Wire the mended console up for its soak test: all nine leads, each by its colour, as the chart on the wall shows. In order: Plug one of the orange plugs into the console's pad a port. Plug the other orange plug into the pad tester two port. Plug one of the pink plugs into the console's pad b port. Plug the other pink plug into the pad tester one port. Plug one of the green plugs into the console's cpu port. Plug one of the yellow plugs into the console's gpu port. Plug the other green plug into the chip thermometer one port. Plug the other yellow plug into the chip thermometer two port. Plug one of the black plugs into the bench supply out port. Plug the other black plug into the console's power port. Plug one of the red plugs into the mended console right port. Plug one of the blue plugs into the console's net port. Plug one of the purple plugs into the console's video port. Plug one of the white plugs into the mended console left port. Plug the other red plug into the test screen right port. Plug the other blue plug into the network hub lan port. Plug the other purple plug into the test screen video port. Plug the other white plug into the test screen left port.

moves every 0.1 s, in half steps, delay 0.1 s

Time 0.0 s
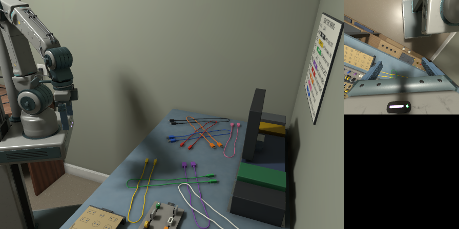C525 R401616470501600500479501598110e339521521

hold
B500500502
B500500507
B500500514
B500500522
B501500529
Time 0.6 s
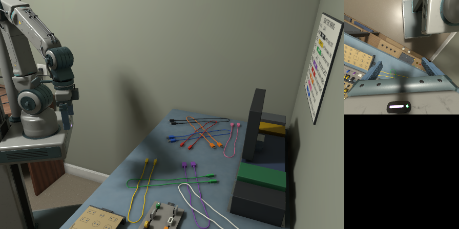C525 R403616472501600500477501597110e339521521

B501500536
B501500542
B501500548
R500500502 B501500553
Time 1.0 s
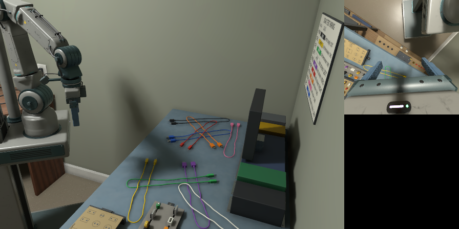C525 R408616480501600500466501594110e340521522

R501500502 B501500558
B501500563
B501500569
B501500573
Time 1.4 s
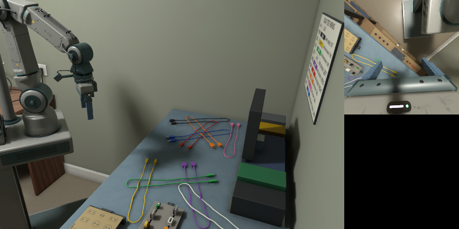C525 R414616492501600500452501588110e340521523

B502500577
B502500580
B502500583
B501500585
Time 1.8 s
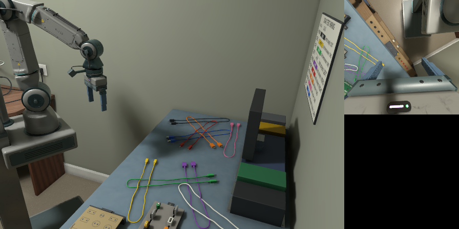C525 R420616514501600500432501573110e340521526

B501500586
B501500587
B502500588
B502500588
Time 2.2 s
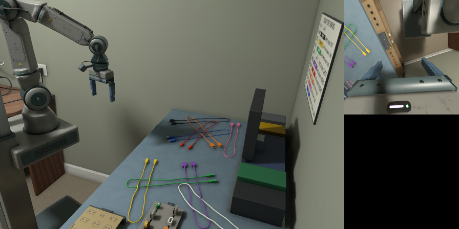C525 R420616533501600500417501556110e340521527

B502500587
B502500585
B502500583
B501500581
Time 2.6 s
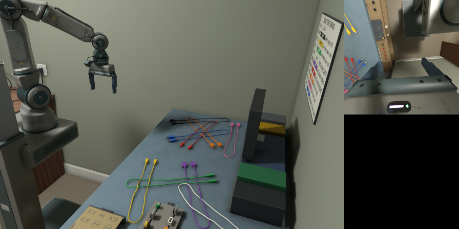C525 R414616558501600500405501531110e339521529

B501500578
B501500574
B502500569
B502500565
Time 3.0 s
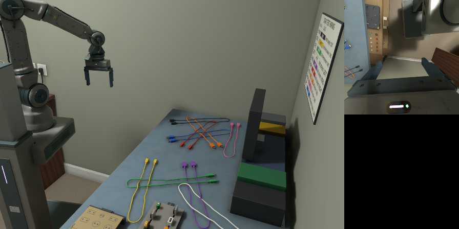C525 R405616575501600500400501509110e338521531

B501500560
B501500554
B501500548
B501500542
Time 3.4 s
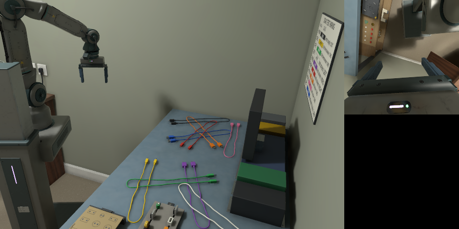C525 R396616586501600500400501493110e337521531

B500500536
B500500528
B501500521
R502500500 B501500515
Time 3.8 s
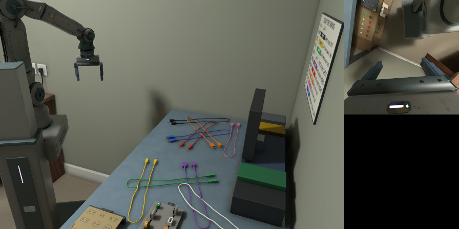C525 R388616593501600500402501482110e336521532

B500500508
hold
R500500498 B501500495
B503500489
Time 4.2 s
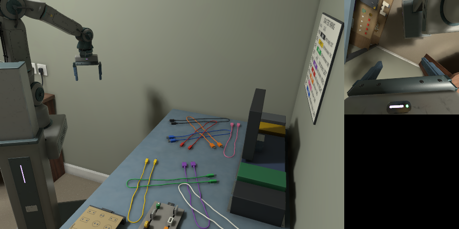C525 R387616594501600501402501480110e336521532

B505500482
B507500477
B509500473
R500500500 B510500468
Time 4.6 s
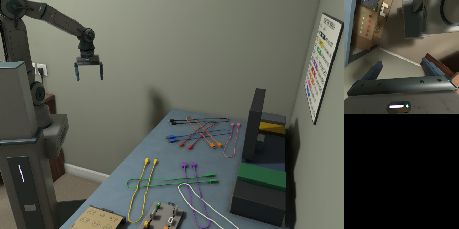C525 R390616593501600501401501485110e336521535

B511500463
B512500458
B514499454
R502500500 B516499449
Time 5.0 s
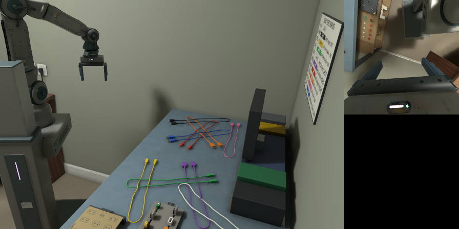C525 R397616591501600500400501496110e336521540

B517499445
B518499442
B519499437
B520499433
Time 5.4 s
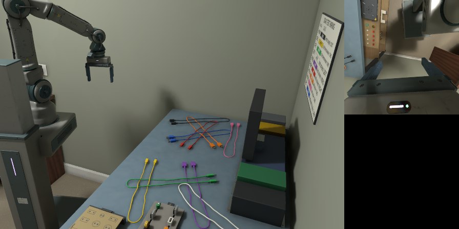C525 R406616587501600500401501513110e338521547

R500500500 B521499429
B523498426
B524498423
B524498422
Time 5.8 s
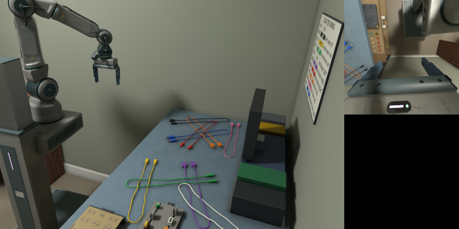C525 R417616580501600500406501534110e341521555

B525498420
B525498417
B526498415
B526498414
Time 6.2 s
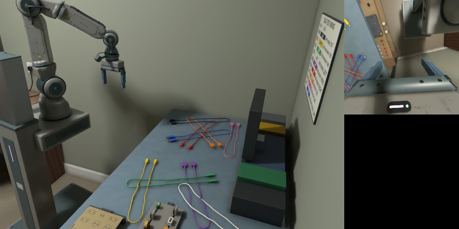C525 R426616570501600500417501555110e347521563

B527498413
B527497412
B527497411
B527497412
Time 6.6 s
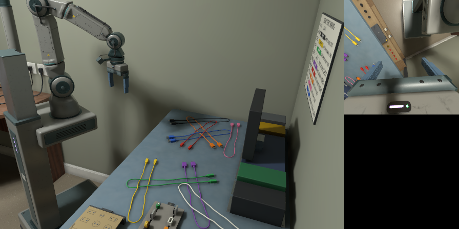C525 R433616558501600500431501573110e353521569

B527497415
B527497415
B526497415
B526497416
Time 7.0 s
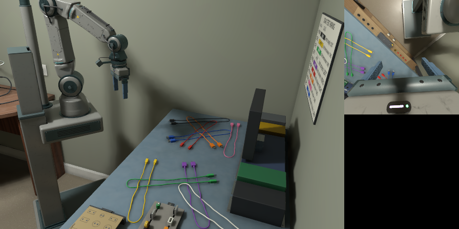C525 R437616540501600500455501590110e366521575

B525497418
B525498420
B524498423
B523498424
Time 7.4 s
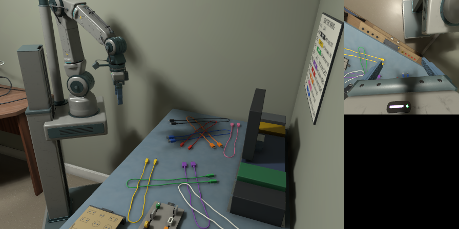C525 R437616527501600500476501597110e373521576

B522498425
B522498429
B521498433
B519498437
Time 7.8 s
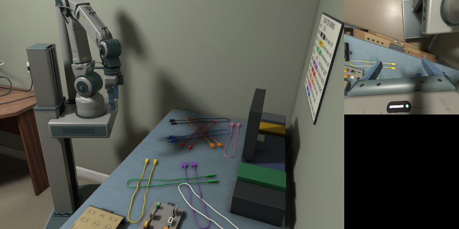C525 R434616513500600499500501600110e385521576

B518498440
B517498444
B516498448
B514498453
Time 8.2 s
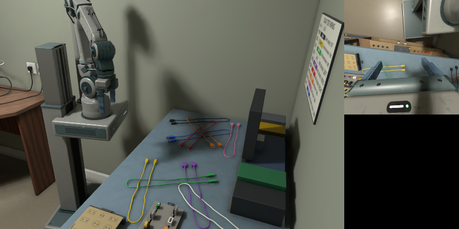C525 R430616505500600499516501599110e390521575

B512498458
B511498463
B510498467
B508498471
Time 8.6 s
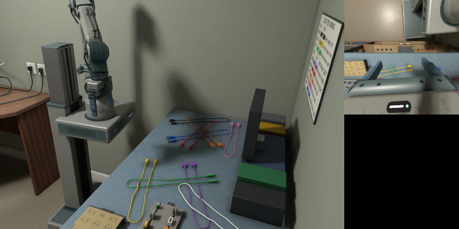C525 R425616498500600499528501596110e395521573

B506499477
B505499482
R502500500 B504499487
B502499492
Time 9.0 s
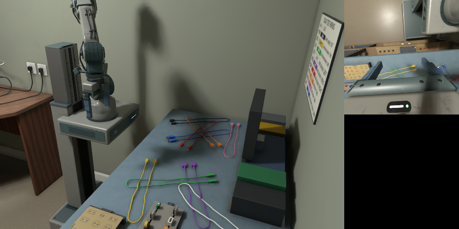C525 R423616495500600499535501594110e398521572

hold
hold
R511518488500514500490 B500500500
R525538473500528500472
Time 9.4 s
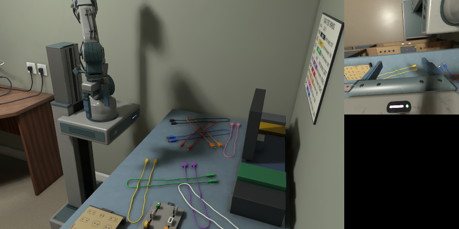C525 R423616494500600499537501593110e400521570

R539560458501542502500
R547574449501554502480
R552582444502560500500
R554586443502562500480
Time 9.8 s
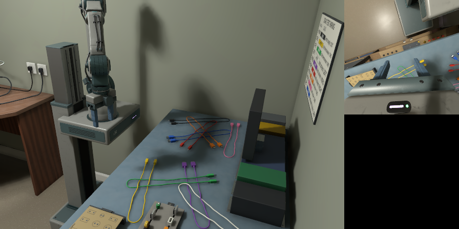C525 R431630485499600500566501576062e419523554

R555586441502564500500
R557586441502564500485
R554586443500558500500
R552584446500550500492
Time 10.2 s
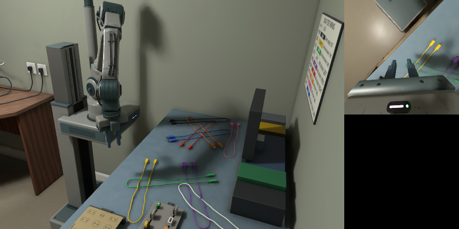C525 R443648473499600503592500539027e440534535

R546580453500540500500
R541574458500528498500
R532560468500516498500
R524546477500508498500
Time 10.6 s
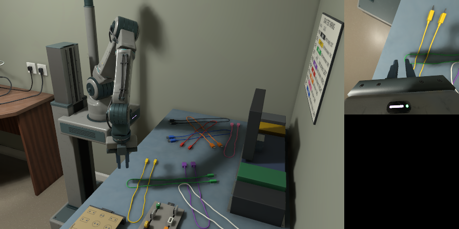C525 R451662464499600504599501515019e449543525

R511526488498504500500
hold
R502500500
hold
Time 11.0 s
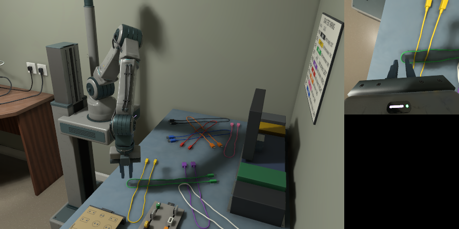C525 R453669461499600503599500511019e452548521

hold
R500498500
hold
R500496500
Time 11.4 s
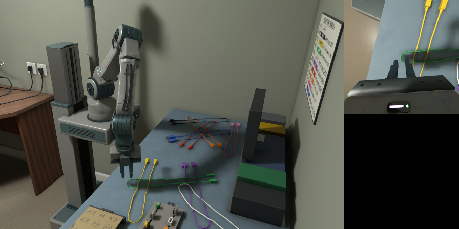C525 R454669461499600503599500511019e452548521

hold
hold
hold
R496524499
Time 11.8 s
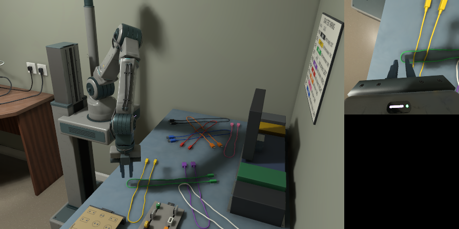C525 R454668461499600503599500511019e452548521

R494546499
R496552499
R500540500
R500522500
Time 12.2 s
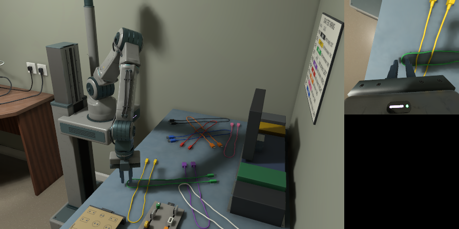C525 R453677460499600503599500511019e454553516

hold
R500502500
R500502500500500500481
hold
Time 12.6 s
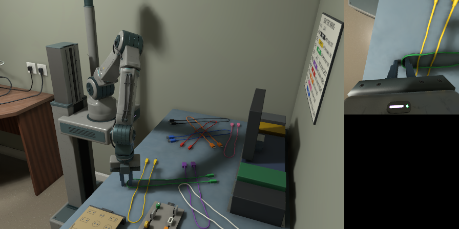C525 R453679460499600503599500511019e454553516

hold
hold
hold
hold
hold
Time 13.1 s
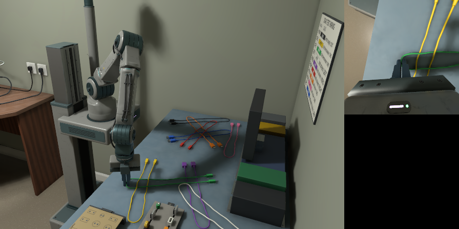C525 R453679460499600503599500511003e454553516

R472498497
R446498495
R432502492500500498500
R442508493500500498515
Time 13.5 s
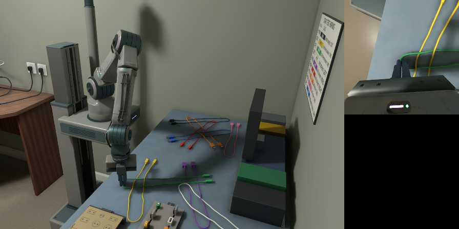C525 R447678460499600503599500511003e451552514

R466510496
R480510499
hold
R486506499
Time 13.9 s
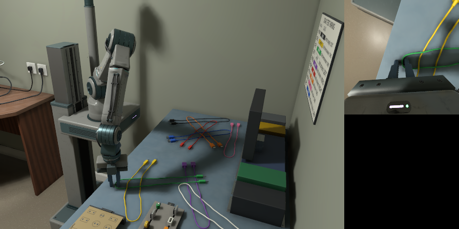C525 R441678459501600503599499512016e446552512

R486490499
R490468500501502502505
R501442502
R507430504500500502506
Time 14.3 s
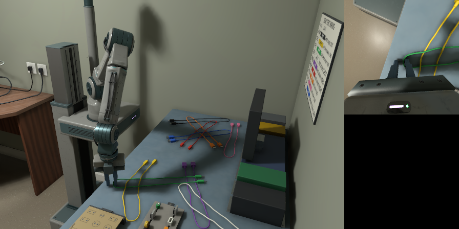C525 R439674459500600503599499511018e445548515

R506440501e502472537
R504456499e502482525
R504476501e501492513
hold
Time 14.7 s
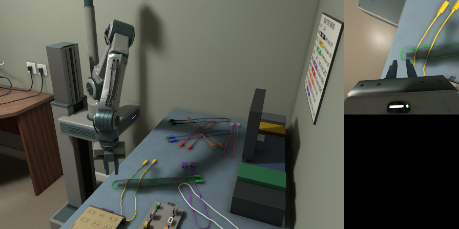C525 R440663459500600503599500511024e445544521

R500500500500498500500
hold
hold
hold
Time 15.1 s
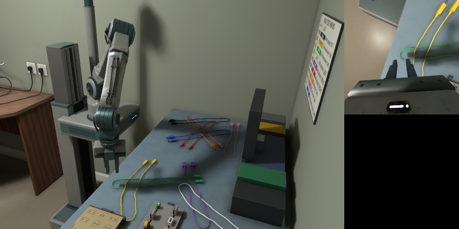C525 R440662459500600503599500512024e445544521

hold
hold
R500502500
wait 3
R523498516496500499500
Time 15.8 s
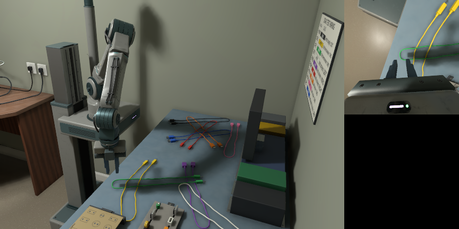C525 R440663459500600503599500512024e445544521

R549498536492496498500
R575496557490494500500
R593496569486492499500
R602496575484492498500
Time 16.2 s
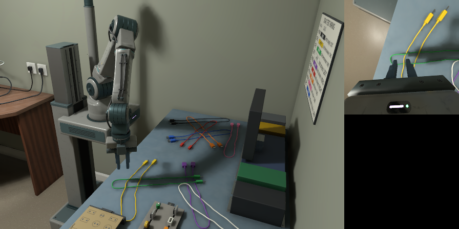C525 R452662467500600497599500515024e447541528

R605496578484492498500
R605496576484490496500
R607496577484490496500
R605494576484492496500
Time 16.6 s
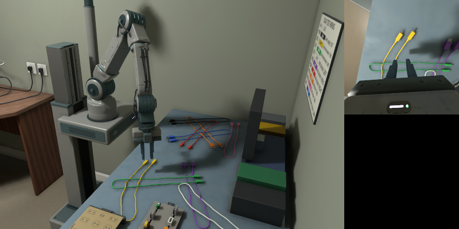C525 R478661485504599484598500522024e455536548

R607494577482492496503
R607496578484490496500
R607496578485490494500e540518594
R605496576483492494500
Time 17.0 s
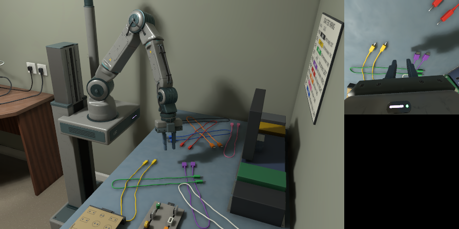C525 R501660502508596473596500529027e463539567

R605496576483492494500
R607496577485490494500
R607496577485490494500
R603500576485492494500
